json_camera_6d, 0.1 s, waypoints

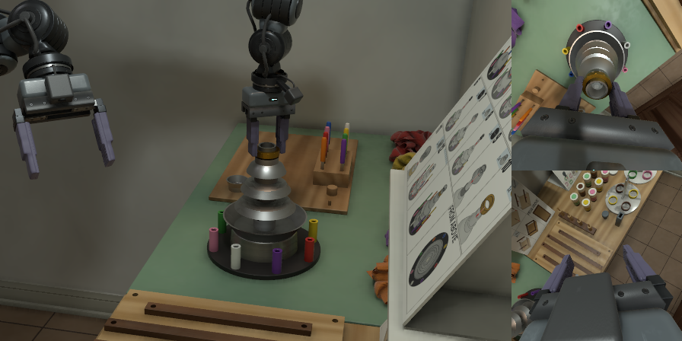R -257 -12 941, 29 93 -22, -88 17 -45, 94. L 22 -46 1350, -3 92 40, -94 11 -32, 49. Camera 1561, 2 -92 -39
{"right": {"position": [-0.257, -0.012, 0.941], "rotation": [0.384, -0.321, -0.866, -0.876, 0.169, -0.452], "gripper": 0.094}, "left": {"position": [0.022, -0.046, 1.350], "rotation": [0.336, 0.382, -0.861, -0.941, 0.111, -0.318], "gripper": 0.049}}

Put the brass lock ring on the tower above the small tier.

{"right": {"position": [-0.257, -0.012, 0.940], "rotation": [0.386, -0.321, -0.865, -0.875, 0.170, -0.454], "gripper": 0.094}, "left": {"position": [0.022, -0.046, 1.348], "rotation": [-0.549, 0.312, -0.775, -0.835, -0.234, 0.498], "gripper": 0.045}}
